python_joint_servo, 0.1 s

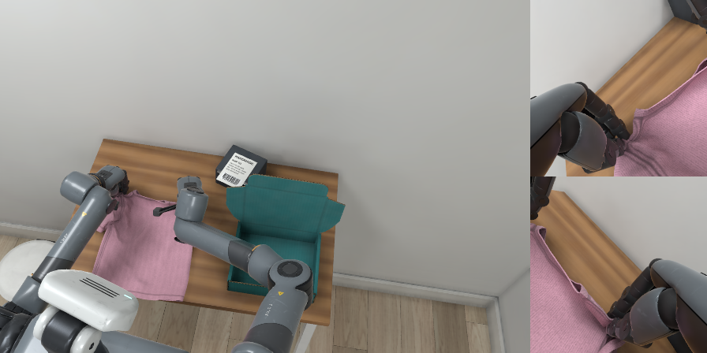R joints 67 25 -86 77 29 -46 73, 655 86 38, 11 4 -99, 92 36 11, 0, tips 16 39 124, 24 50 125, 6 51 126, -13 47 121. L joints 12 20 -8 99 16 -64 10, 627 278 38, 11 -1 -99, -99 8 -11, 0, tips 15 -47 120, 24 -56 125, 6 -53 124, -13 -48 121. Torso joints 636. Base. Camera -120 -246 1323, 58 9 -81, 25 -97 8
right.servo_j([1.167, 0.428, -1.508, 1.352, 0.505, -0.808, 1.267])
right.gripper.move(0.000)
right.move_thumb(0.016, 0.039, 0.124)
right.move_index(0.024, 0.050, 0.125)
right.move_middle(0.006, 0.051, 0.126)
right.move_ring(-0.013, 0.047, 0.121)
left.servo_j([0.213, 0.355, -0.132, 1.723, 0.273, -1.123, 0.181])
left.gripper.move(0.000)
left.move_thumb(0.015, -0.047, 0.120)
left.move_index(0.024, -0.056, 0.125)
left.move_middle(0.006, -0.053, 0.124)
left.move_ring(-0.013, -0.048, 0.121)
torso.move(0.636)
base.move(0.000, 0.000, 0.000)

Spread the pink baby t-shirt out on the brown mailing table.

right.servo_j([1.199, 0.378, -1.510, 1.251, 0.626, -0.783, 1.180])
right.move_thumb(0.021, 0.070, 0.110)
right.move_index(0.022, 0.031, 0.116)
right.move_middle(0.006, 0.041, 0.120)
right.move_ring(-0.013, 0.048, 0.121)
left.servo_j([0.278, 0.361, -0.141, 1.641, 0.292, -1.146, 0.177])
left.move_thumb(0.020, -0.065, 0.111)
left.move_index(0.022, -0.038, 0.117)
left.move_middle(0.006, -0.047, 0.121)
